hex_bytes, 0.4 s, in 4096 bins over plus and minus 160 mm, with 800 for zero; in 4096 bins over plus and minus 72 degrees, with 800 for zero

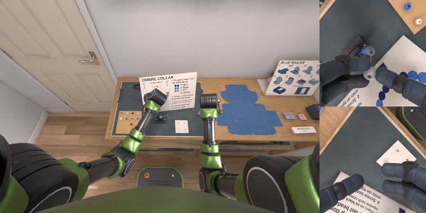R 278 741 377, 0 100 -1, -68 0 -74, 20, tips 0 -19 129, 12 18 131, -12 18 131. L -57 788 431, 0 100 0, -66 0 75, 5, tips 0 11 128, 12 -11 130, -12 -11 130. Base. Camera 1769, 0 87 50, 100 0 0

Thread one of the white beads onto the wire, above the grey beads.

800800800800800800D6B8008008008008008008008008007FF800838800800800E6C80086B80F8007A38118007AC7FC800800800
